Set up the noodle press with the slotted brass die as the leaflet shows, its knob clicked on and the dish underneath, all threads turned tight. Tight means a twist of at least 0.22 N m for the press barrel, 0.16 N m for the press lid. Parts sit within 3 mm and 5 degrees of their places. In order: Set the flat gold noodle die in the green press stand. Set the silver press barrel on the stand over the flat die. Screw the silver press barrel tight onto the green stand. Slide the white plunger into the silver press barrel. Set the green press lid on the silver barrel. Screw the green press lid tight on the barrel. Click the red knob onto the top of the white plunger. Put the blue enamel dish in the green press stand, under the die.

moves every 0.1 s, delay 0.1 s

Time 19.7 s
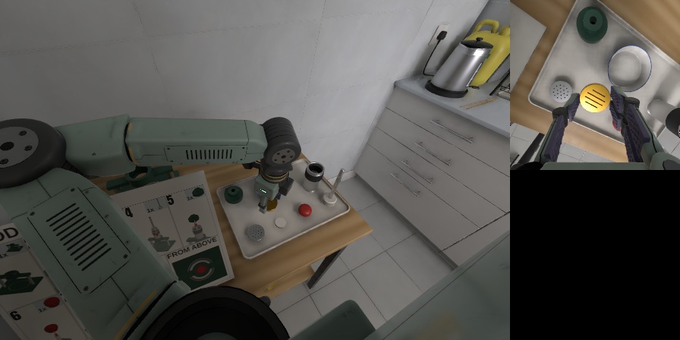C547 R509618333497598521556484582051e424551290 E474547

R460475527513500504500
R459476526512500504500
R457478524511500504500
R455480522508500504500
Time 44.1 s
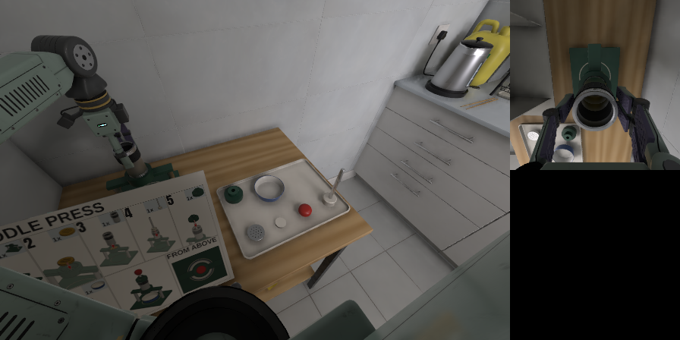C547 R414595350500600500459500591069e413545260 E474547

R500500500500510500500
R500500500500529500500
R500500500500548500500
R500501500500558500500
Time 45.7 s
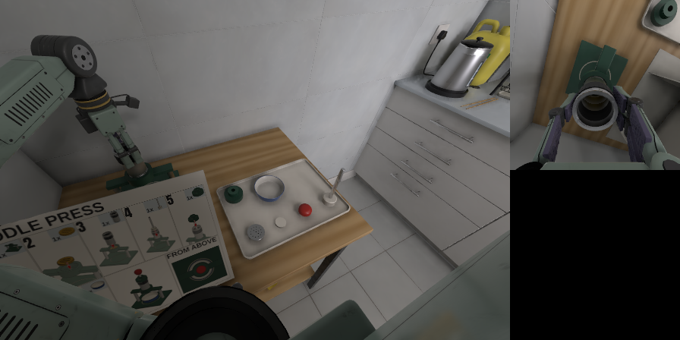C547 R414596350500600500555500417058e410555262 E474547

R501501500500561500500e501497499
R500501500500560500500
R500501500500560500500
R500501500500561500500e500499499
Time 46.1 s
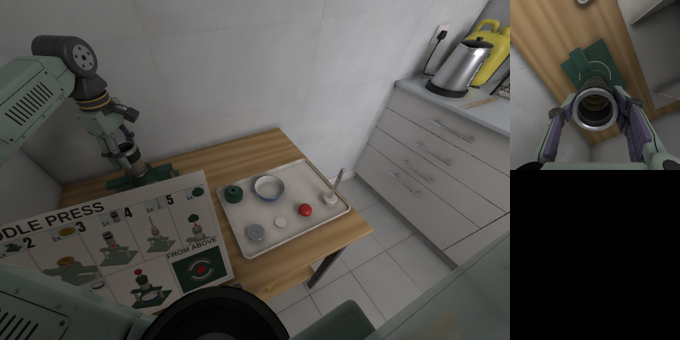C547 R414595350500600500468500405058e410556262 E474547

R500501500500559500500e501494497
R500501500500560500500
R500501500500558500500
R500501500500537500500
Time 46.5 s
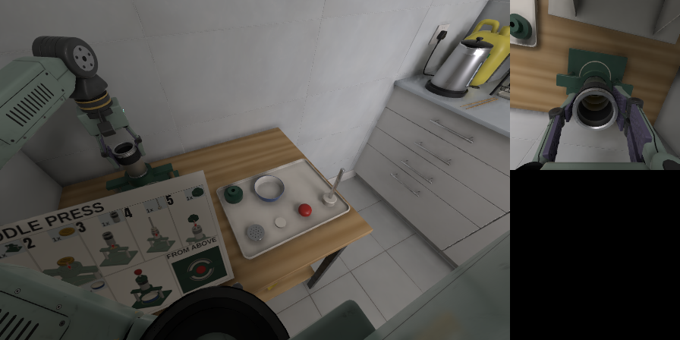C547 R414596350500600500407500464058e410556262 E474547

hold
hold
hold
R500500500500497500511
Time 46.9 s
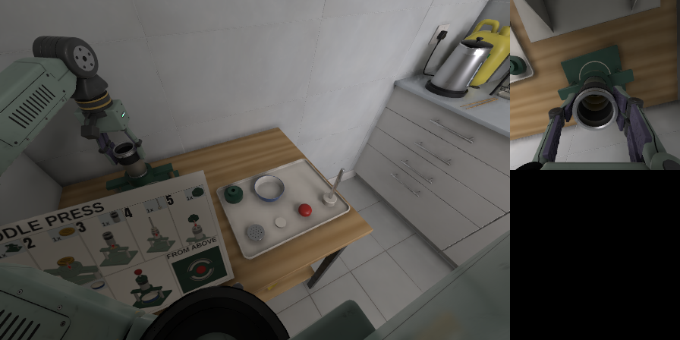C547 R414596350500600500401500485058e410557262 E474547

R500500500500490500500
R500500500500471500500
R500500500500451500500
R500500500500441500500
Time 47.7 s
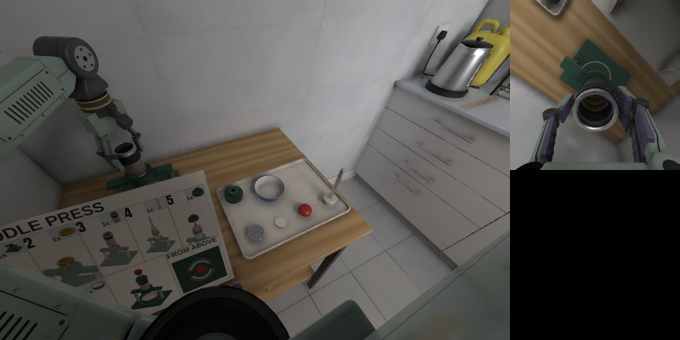C547 R414596350500600500477500403069e411550261 E474547

R500500500500439500500e505485496
R500500500500439500500
R500499500500440500500e502495499
R500500500500440500500
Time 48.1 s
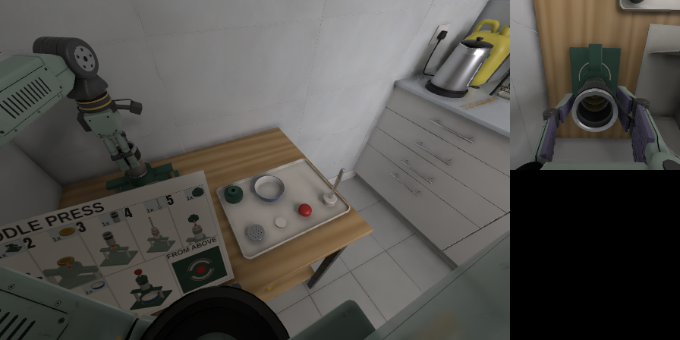C547 R414596350500600500562500422069e413546260 E474547

R499500500500440500500e501498499
R500500500500439500500e499503500
R500500500500440500500
R500500500500439500500e500500500
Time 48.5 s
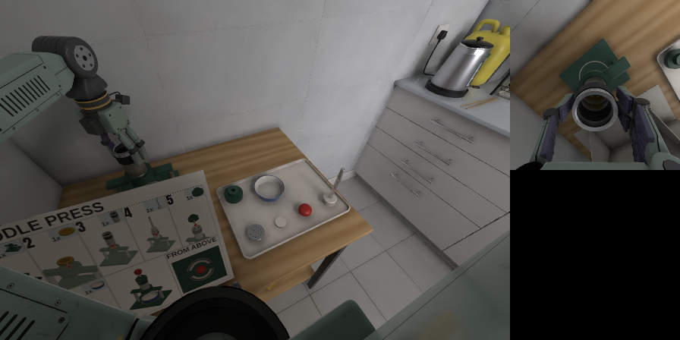C547 R414596350500600500600500500069e414545260 E474547

R500499500500440500500e499501499
R500500500500440500500e499502499
R500500500500440500500e499502500
R500500500500439500500
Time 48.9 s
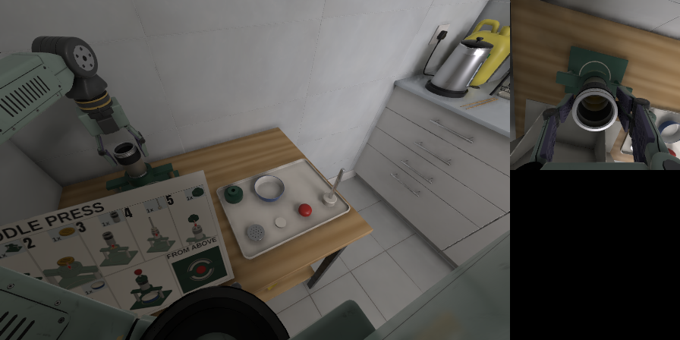C547 R414596350500600500563500578069e413545260 E474547

R500500500500443500500e499503500
R500500500500463500500
R500501500
hold
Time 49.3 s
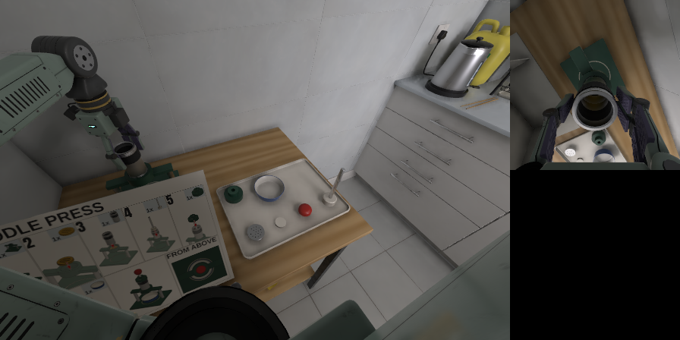C547 R414596350500600500502500600069e413546260 E474547

hold
R500500500500503500482
R500500500500509500500
R500500500500529500500
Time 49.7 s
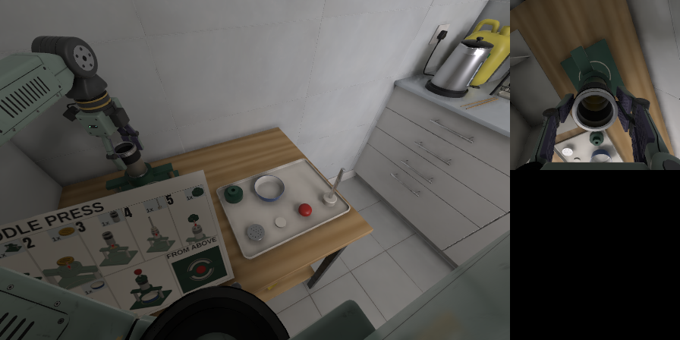C547 R414596350500600500506500600068e413546260 E474547

R500500500500549500500
R500500500500558500500
R500500500500561500500
R500500500500561500500
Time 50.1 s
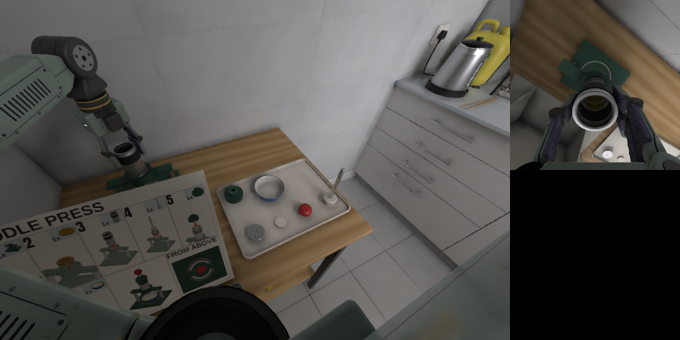C547 R414596350500600500569500572058e411551261 E474547

R500500500500561500490
R500500500500560500500
R500500500500560500500e499504501
R500500500500561500500e500499499
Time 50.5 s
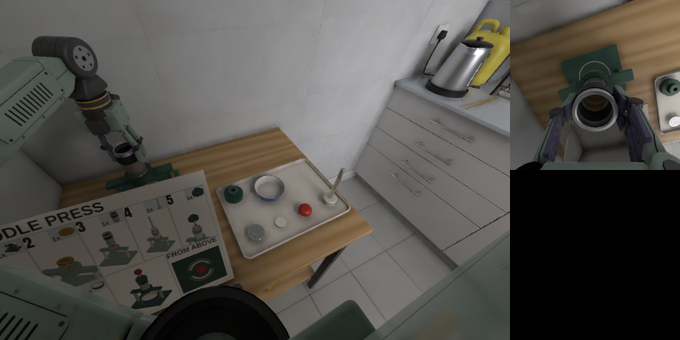C547 R414596350500600500600500490058e410555261 E474547

R500500500500559500500
R500500500500561500500
R500500500500560500500e501497498
R500500500500561500500
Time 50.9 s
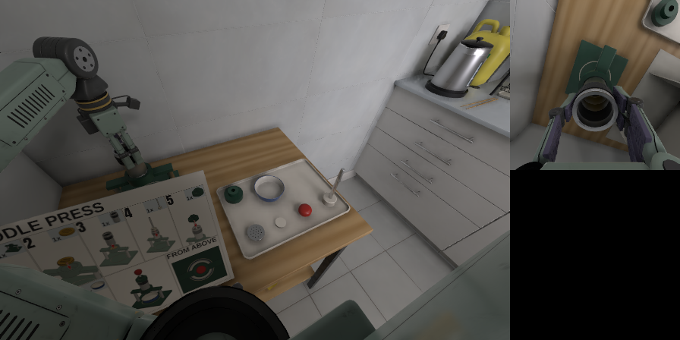C547 R414596350500600500555500417058e410555262 E474547

R500500500500561500500
R500500500500560500500e500498499
R500500500500561500500e501494498
R500500500500561500500
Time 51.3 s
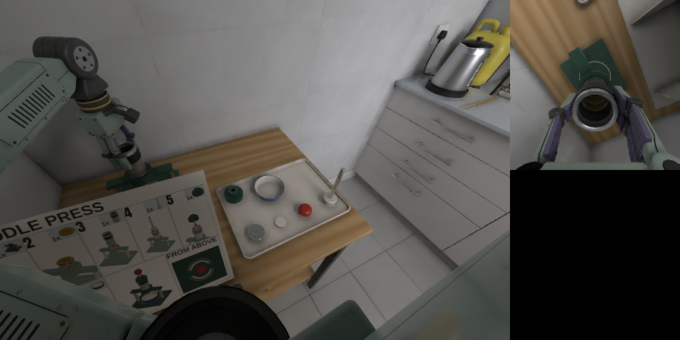C547 R414596350500600500469500405058e410555261 E474547

R500500500500560500500
R500500500500561500500
R500500500500556500500
R500500500500536500500
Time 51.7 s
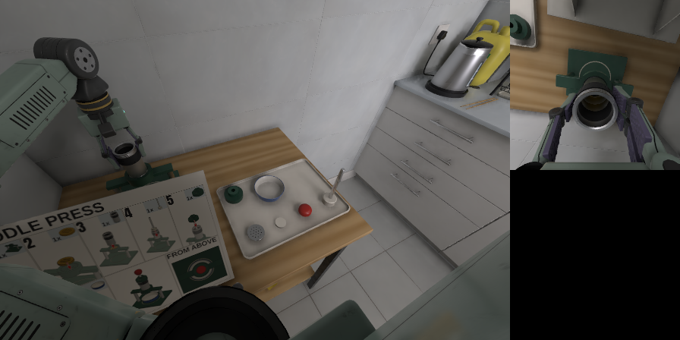C547 R414596350500600500407500464058e409559262 E474547

hold
hold
hold
R500500500500497500511
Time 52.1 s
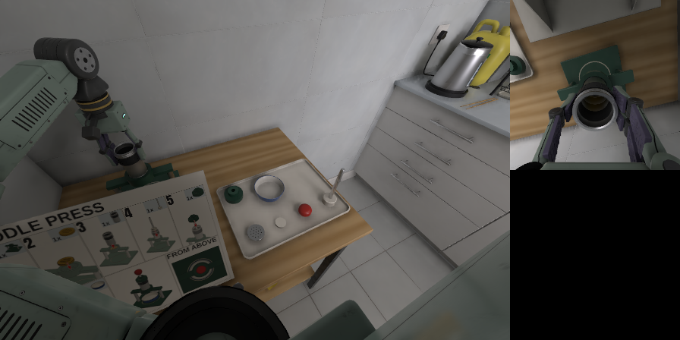C547 R414596350500600500401500485058e409559263 E474547

R500500500500491500500
R500500500500471500500
R500500500500451500500
R500500500500442500500
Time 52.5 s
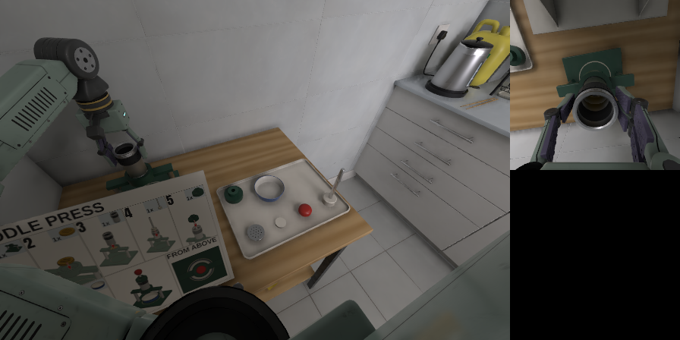C547 R414596350500600500410500456069e410557262 E474547

R500500500500440500500
R500500500500440500500
R499500500500439500500
R500500500501439500500
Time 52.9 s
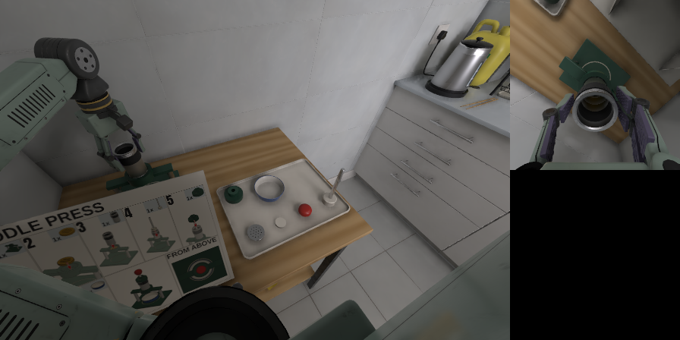C547 R414597350500600500477500403069e411553261 E474547

R500500500501440500500
R500500500500439500500e505485497
R500500500500440500500
R500500500500439500500
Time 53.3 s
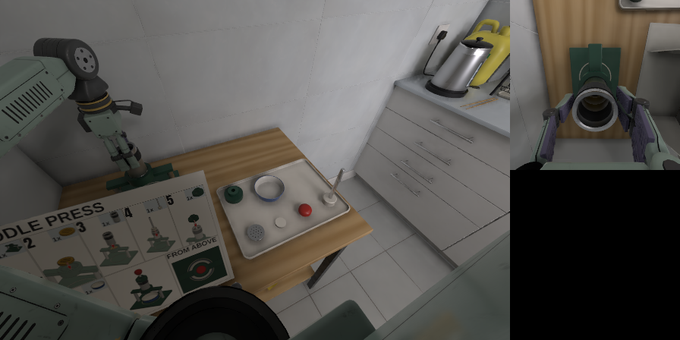C547 R414596350500600500561500421069e413547260 E474547

R500500500500439500500e502494499
R500500500500439500500e500499499
R500500500500440500500e500499499
R500500500500440500500e499503499
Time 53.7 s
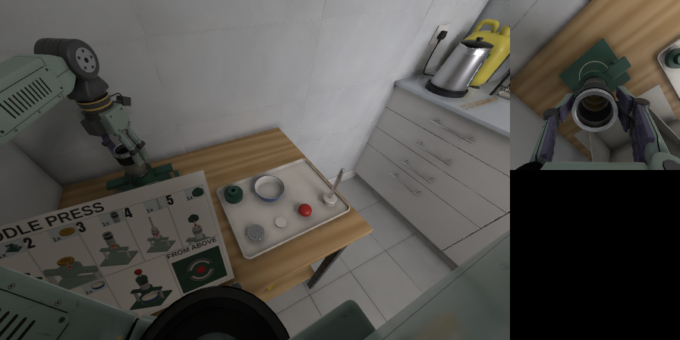C547 R414597350500600500600500498069e413545260 E474547

R500499500500439500500
R500500500500439500500e500501499
R500500500500439500500e500500499
R500500500500440500500e501497499
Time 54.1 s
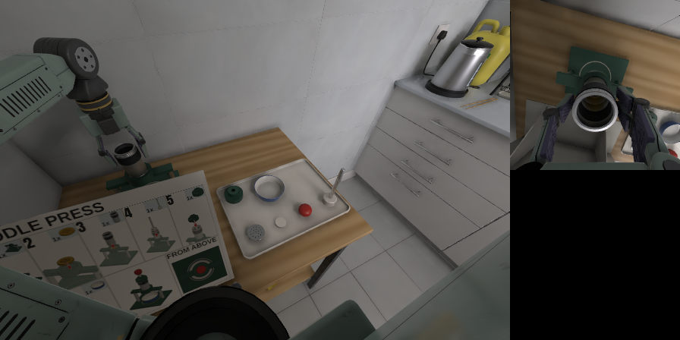C547 R414596350500600500564500577069e413546260 E474547

R500500500500443500500e499502500
R500500500500465500500
R500500500500487500500
hold
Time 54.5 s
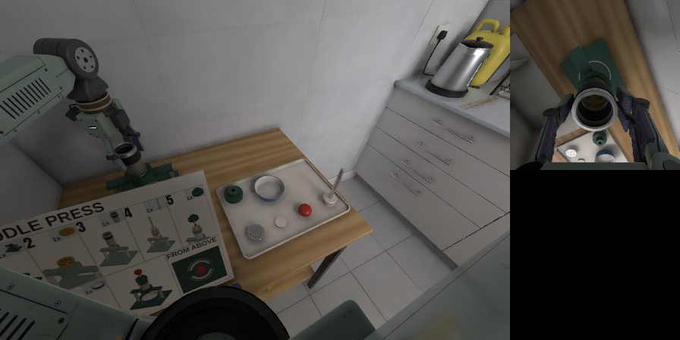C547 R414596350500600500503500600069e413546260 E474547

hold
R500500500500503500482
R500501500500510500500
R500501500500529500500
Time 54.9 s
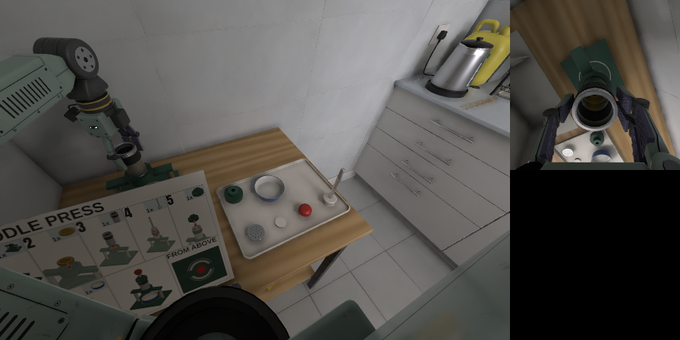C547 R414596350500600500507500600065e413546260 E474547

R500500500500549500500
R500500500500559500500
R500500500500561500500
R500500500500561500500
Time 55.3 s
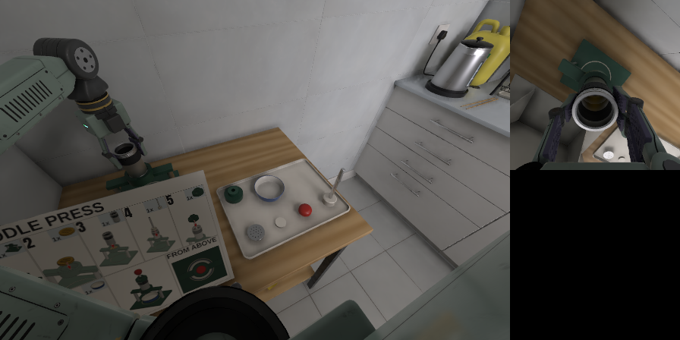C547 R414596350500600500569500572058e411551260 E474547

R500500500500562500490
R500500500500562500500
R500500500500561500500
R500500500500560500500e500500500
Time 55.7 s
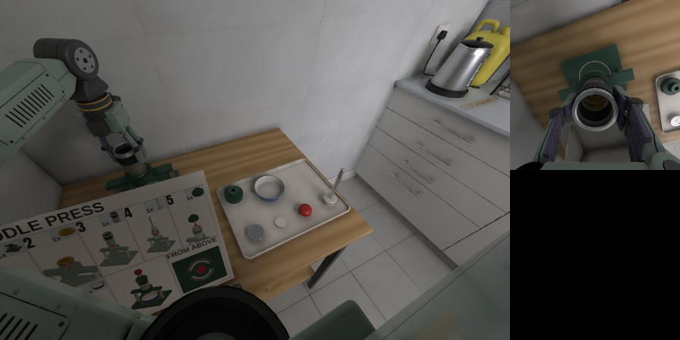C547 R414597350500600500599500489058e410556261 E474547

R500500500500559500500
R500500500500561500500
R500500500500561500500e501497499
R500500500500560500500
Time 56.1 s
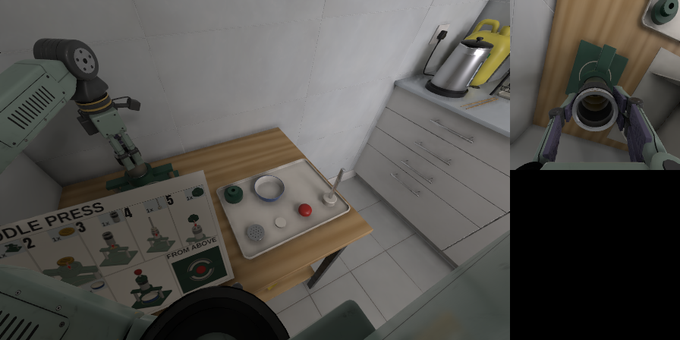C547 R414597350500600500554500416058e410555261 E474547

R500500500500560500500
R500500500500562500500e500500500
R500500500500561500500e501494498
R500500500500561500500
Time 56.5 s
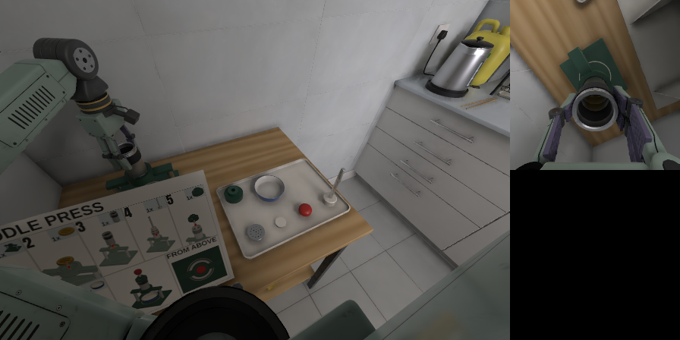C547 R414597350500600500468500405058e410555261 E474547

R500500500500561500500
R500500500500560500500
R500500500500557500500
R500500500501537500500
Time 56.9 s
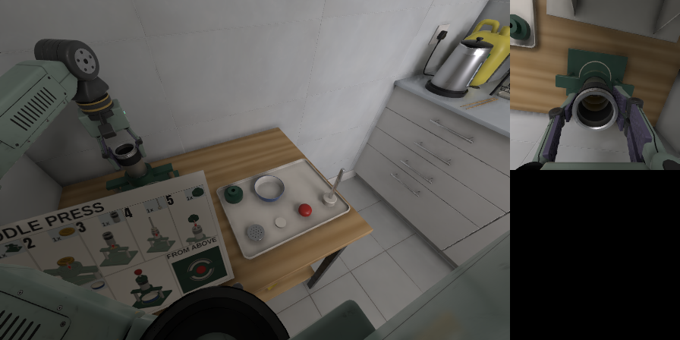C547 R414597350500600500407501465058e409559262 E474547

hold
R500499500500504500500
hold
hold
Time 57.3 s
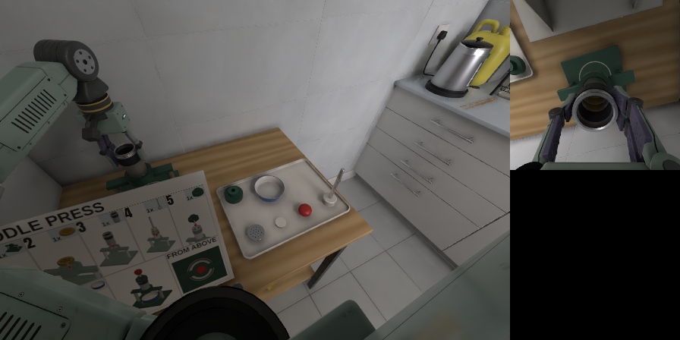C547 R414597349500600500401500485058e409559262 E474547

R500499501500501500512
hold
hold
hold
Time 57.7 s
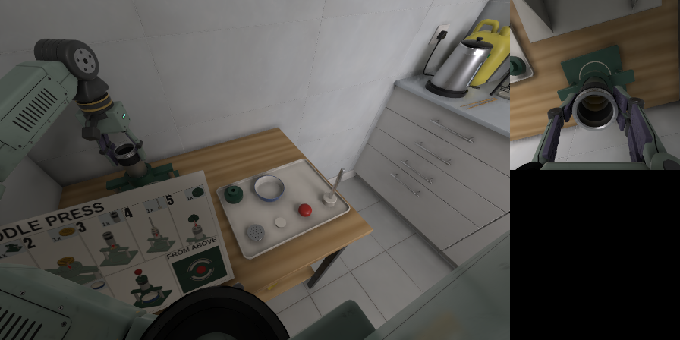C547 R414597350500600500401500486066e409559263 E474547

hold
hold
R500491499500496500480
R501481499501493500500
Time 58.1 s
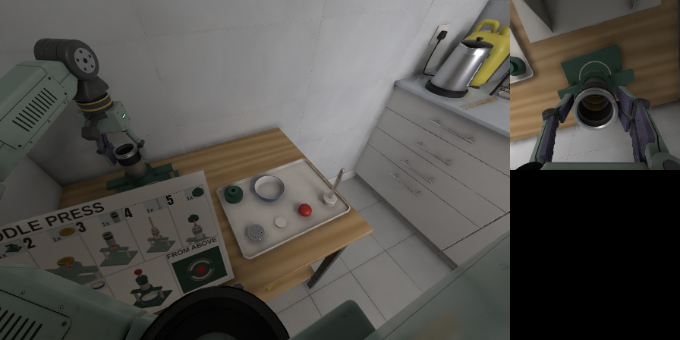C547 R414597350500600500401500485070e410559263 E474547

R506470500502496501500
R514465499504499502500
R533466498508495502500
R551473496512487502500
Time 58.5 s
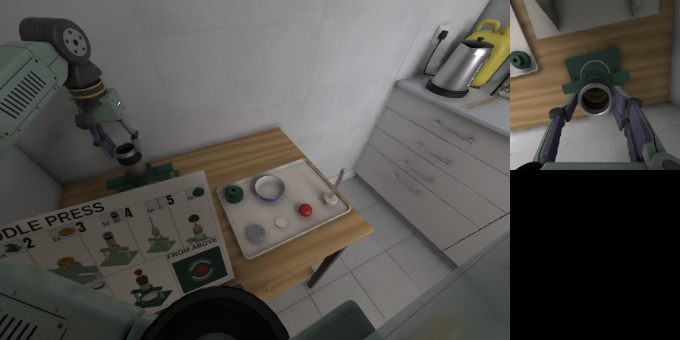C547 R417586349498600504402499478055e411553260 E474547

R559480495514482501500
R555489495514479499500e502487482
R553491495514477495500
R554490495514476493500
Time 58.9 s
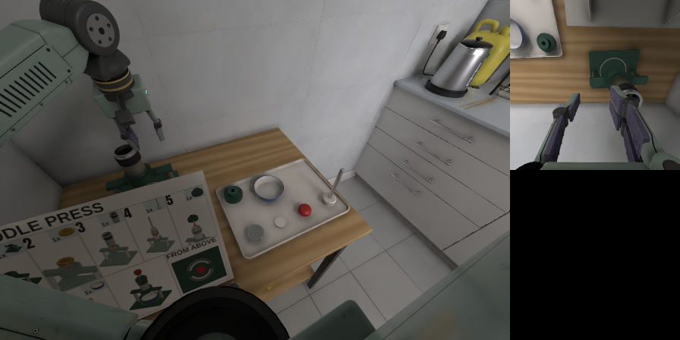C547 R440578348493597523412505453050e412546253 E474547

R554491495513476492500e502495500
R554492496512475489500e501501509
R554492496512474486500e502499512
R555492496511473484500e503501519
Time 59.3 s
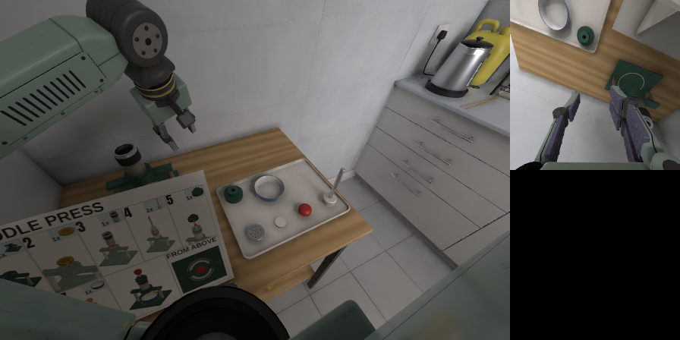C547 R463574346493592539436526427050e413544255 E474547

R555493495510474483500e505500523
R555495496509474481500e506503530
R556496496507474479500e509499532
R556497496505474477500e512501537
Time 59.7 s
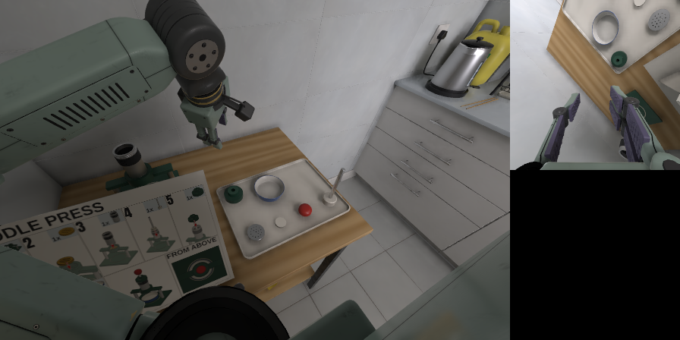C547 R486571344498586550477548416050e416544267 E474547

R556499496503475476500e515499537
R554502496501477477500e517503540
R555504496500477476500e521503542
R554507496498478477500e524507545
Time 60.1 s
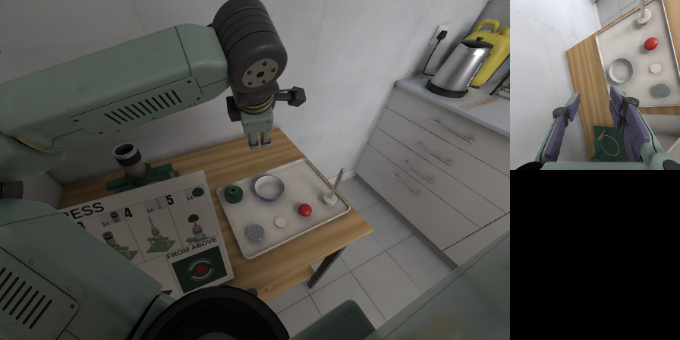C547 R510571342508583555526551418050e424544284 E474547

R553509496496480478500e526503540
R553512496495481478500e528500535
R554515497495482479500e531508539
R552518497494484481500e532512538
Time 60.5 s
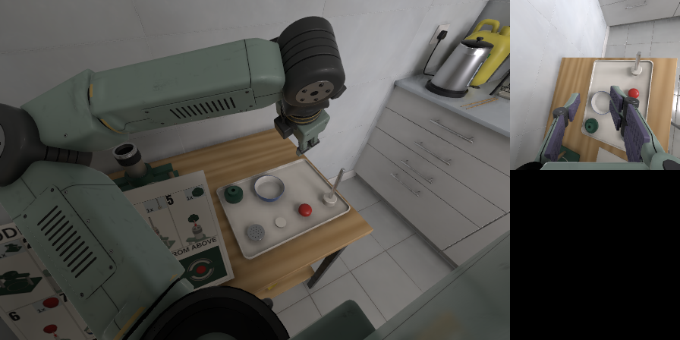C547 R533576341518582554563532429050e436546302 E474547

R549522498493486483500e531509531
R547525499493488484500e530507526
R541528500494490487500e527509523
R533529502495492490500e523511519
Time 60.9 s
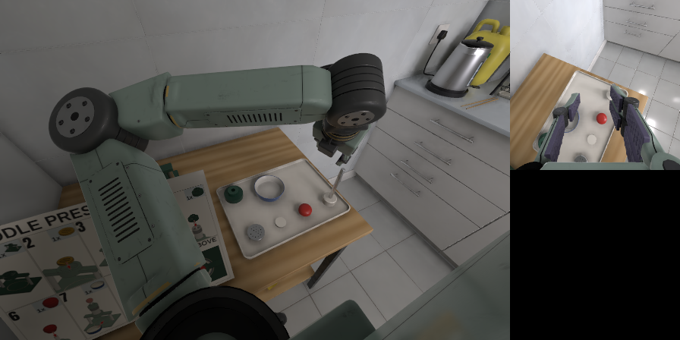C547 R554585340527582550581509442050e450549314 E474547

R522526503497496494500e515512513
R512520504499498497500
R504511503
hold
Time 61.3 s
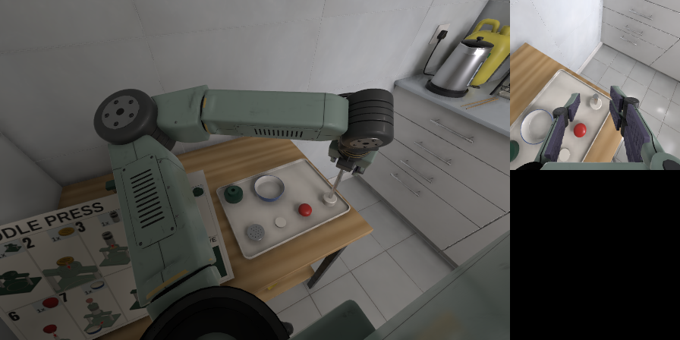C547 R563595341530582549585500447050e455552318 E474547

hold
R499500500
hold
hold
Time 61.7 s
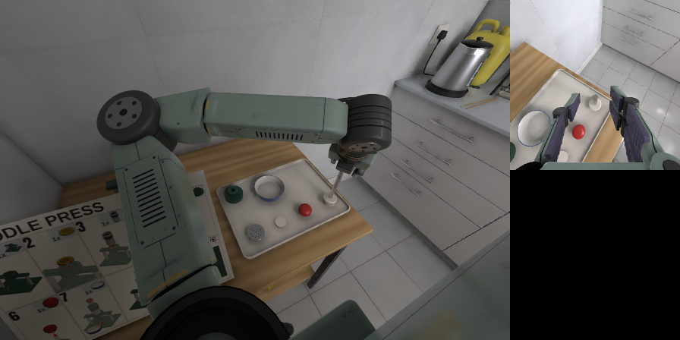C547 R563596341530582549585500447050e454552318 E474547

Re499495498
Re498482492
Re498472487
Re499469485
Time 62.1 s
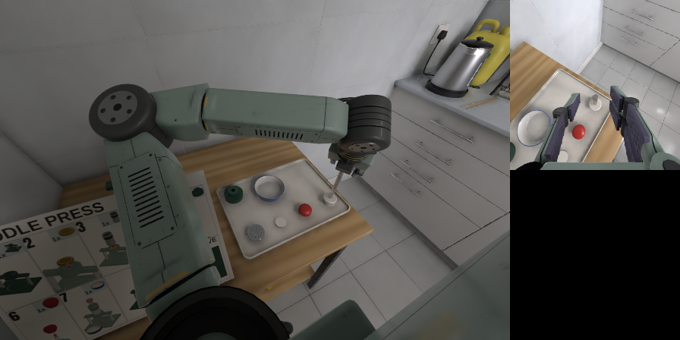C547 R563596341530582549585500447050e454545315 E474547

Re500475487
hold
hold
hold
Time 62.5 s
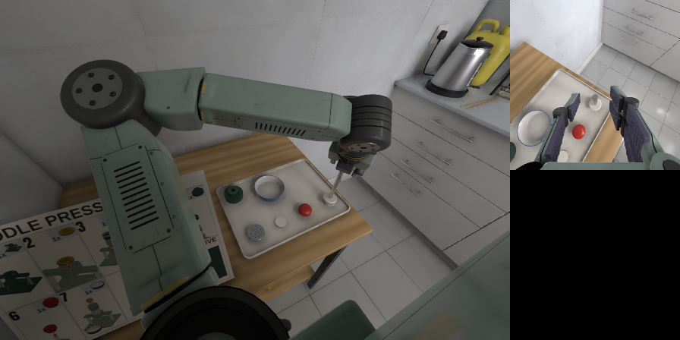C547 R563596341530582549585500447050e454539312 E474547

R501508502500500500482e501511507
R503516504e502524514
R504523506e503531517
R504524506e504533516
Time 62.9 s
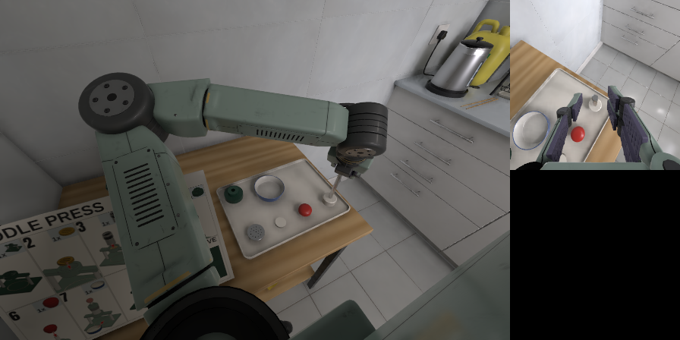C547 R564601343530582549585500447034e455547316 E474547

R504523505e504525512
R503520504
R503515503
R502511502
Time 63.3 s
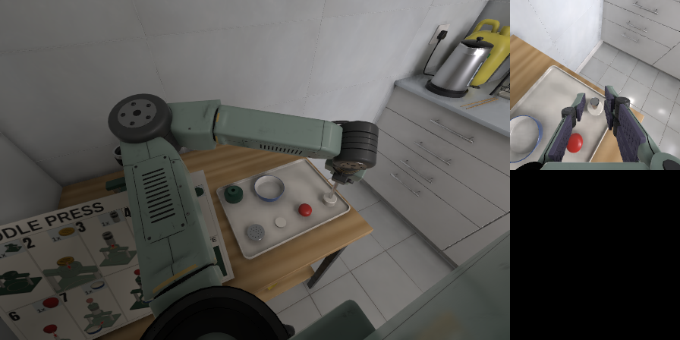C547 R565610345530582549585500447032e457555320 E474547

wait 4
R500500500500500500468
hold
hold
hold
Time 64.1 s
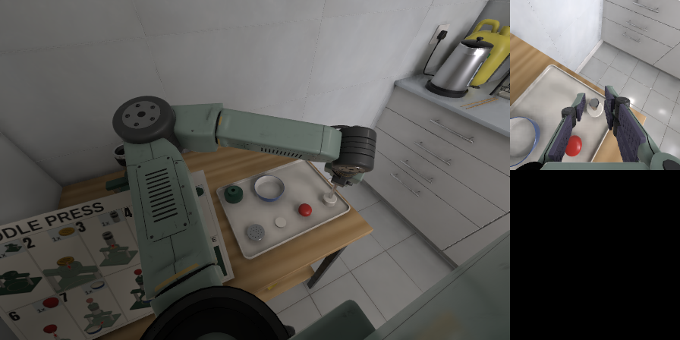C547 R566612345530582549585500447032e457556320 E474547

hold
hold
hold
hold
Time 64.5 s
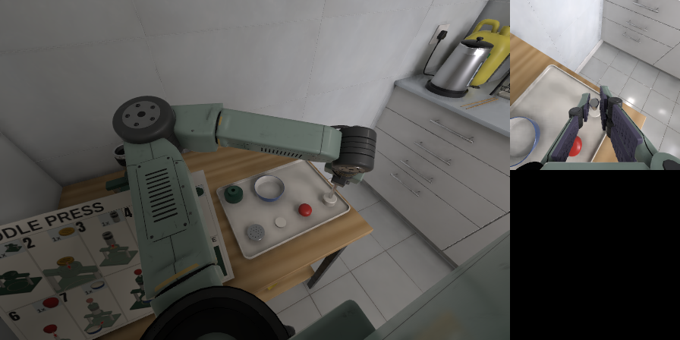C547 R566612345530582549585500447011e457556320 E474547

hold
hold
hold
hold
R499490500
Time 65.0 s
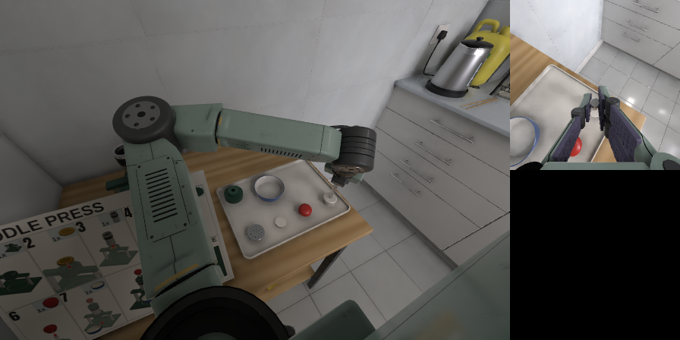C547 R566612345530582549585500447011e457556320 E474547

R496480501
R484470501500497499500
R469467501499494498500
R457468502499491498500
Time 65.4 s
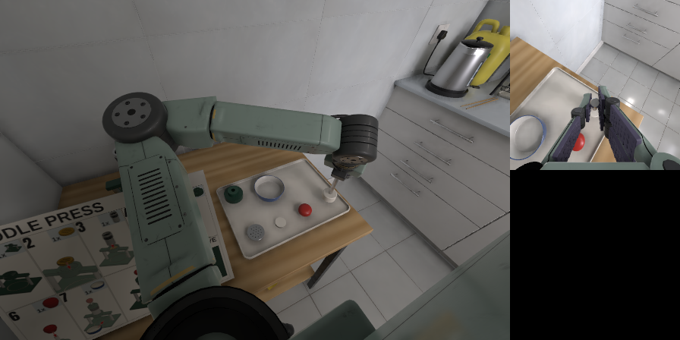C547 R561602345530582550586499449011e450552315 E474547

R452472503499489498500
R449475502499488498500
R448477502498487498500
R447477503498485499500
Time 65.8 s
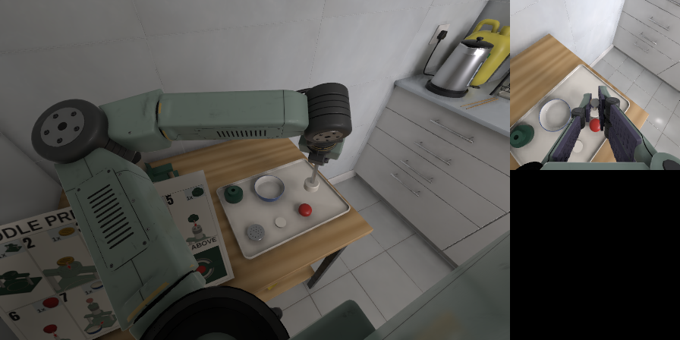C547 R540590346525581553593495464011e434550302 E474547

R447477503498484499500
R446477503498483499500
R445478502498483499500e477500467
R446478502498482499500e481499469
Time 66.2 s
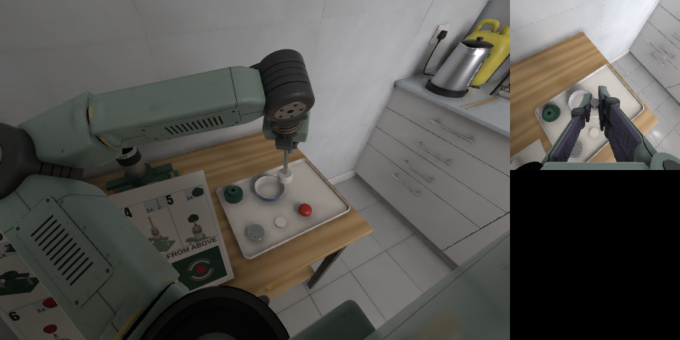C547 R517580347514583554599492486011e423549287 E474547

R446477503498481499500
R446478503498481499500
R446479503498480500500
R446479502498480500500
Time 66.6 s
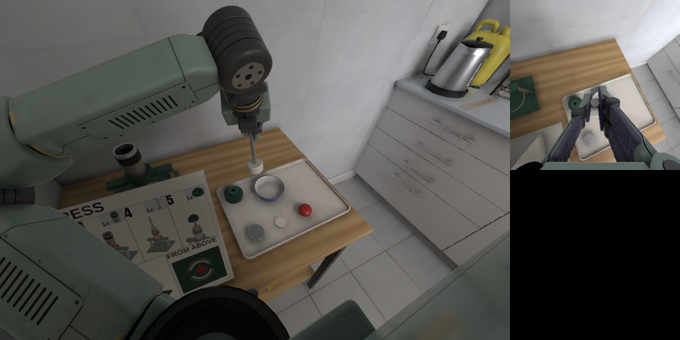C547 R494571348501584554599490513011e417548274 E474547

R445478502498480501500
R445480502499480501500e496492478
R445481503500480502500e498492480
R443482503500480502500e499491481
